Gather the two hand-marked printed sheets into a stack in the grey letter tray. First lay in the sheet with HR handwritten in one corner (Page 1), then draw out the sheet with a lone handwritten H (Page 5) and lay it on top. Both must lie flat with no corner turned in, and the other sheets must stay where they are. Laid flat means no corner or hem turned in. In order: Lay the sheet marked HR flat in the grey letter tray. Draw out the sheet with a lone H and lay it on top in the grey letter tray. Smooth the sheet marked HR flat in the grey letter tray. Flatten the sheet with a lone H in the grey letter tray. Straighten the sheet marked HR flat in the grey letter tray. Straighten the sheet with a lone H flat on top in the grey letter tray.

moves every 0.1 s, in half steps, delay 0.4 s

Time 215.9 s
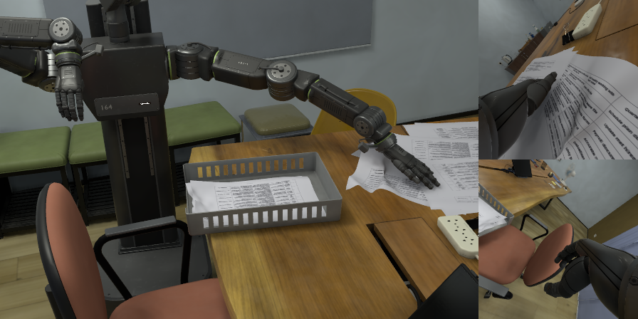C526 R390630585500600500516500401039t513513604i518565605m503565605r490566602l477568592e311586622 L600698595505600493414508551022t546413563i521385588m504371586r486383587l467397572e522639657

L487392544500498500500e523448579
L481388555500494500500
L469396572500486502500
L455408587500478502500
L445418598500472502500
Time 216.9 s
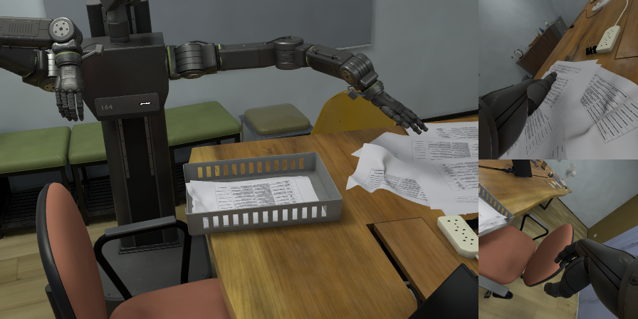C526 R390630585500600500516500401039t513513604i518565605m503565605r490566602l477568592e311586622 L593664613505600494409507540022t546413563i521385588m504371586r486383588l467397572e530627688

L482480529502492502500
Re502498500 L482482530500492502500e498500519
Re504498499 L482482530500492502500e497486523
Re504498499 L482482532500490502500e496470529
Re500500500 L480476533502488500500e495456532
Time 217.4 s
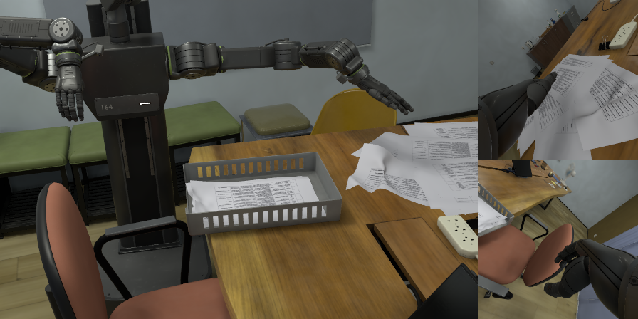C526 R390630585500600500516500401039t513513604i518565605m503565605r490566602l477568592e311586622 L587657624506600495404507528022t546413563i521385588m504371586r486383588l467397572e529633699

L477472534502488500500e491450533
L475470536502488500500e489448533
L475470536500490500500e488448531
L477472538500488500500e485450534
L479474533500490500500e486454528
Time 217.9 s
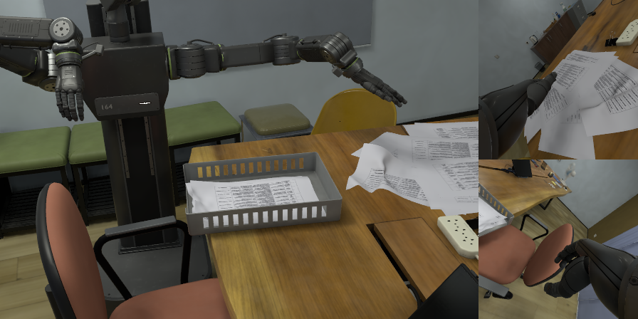C526 R390630585500600500516500401039t513513604i518565605m503565605r490566602l477568592e311586622 L584654629506600495403507522022t546413563i521385588m504371586r486383588l467397572e528630704

hold
L490488512
hold
hold
L498498502
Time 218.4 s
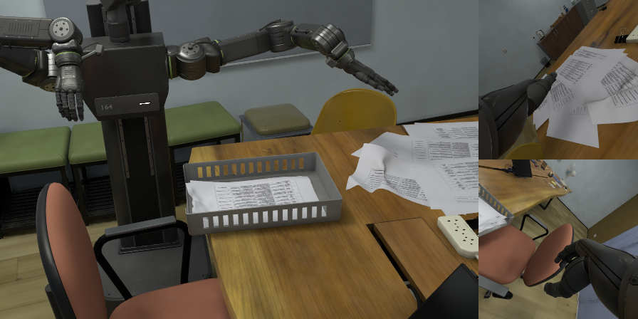C526 R390630585500600500516500401039t513513604i518565605m503565605r490566602l477568592e311586622 L579648637507600496401507514022t546413563i521385588m504371586r486383588l467397572e525620711

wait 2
L498514509500500502500
L498534517501502504500e491478514
L498560529504504507500e484462522
L498578539504506511500e484462522
L498594546505506513500
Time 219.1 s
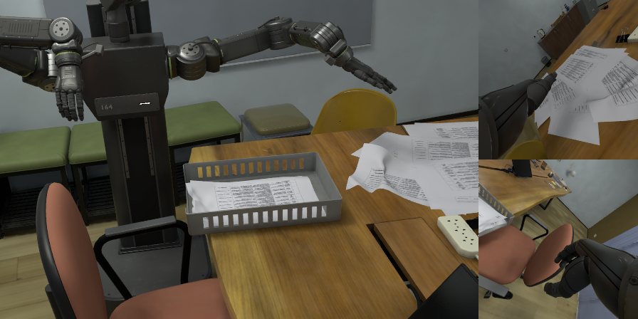C526 R390630585500600500516500401039t513513604i518565605m503565605r490566602l477568592e311586622 L578648637506600496401507513022t546413563i521385588m504371586r486383588l467397572e525618712

L497606552505506515500
L497610554507506515500
L497610554507506515500
L498602546507504513500
L500594537504504509500
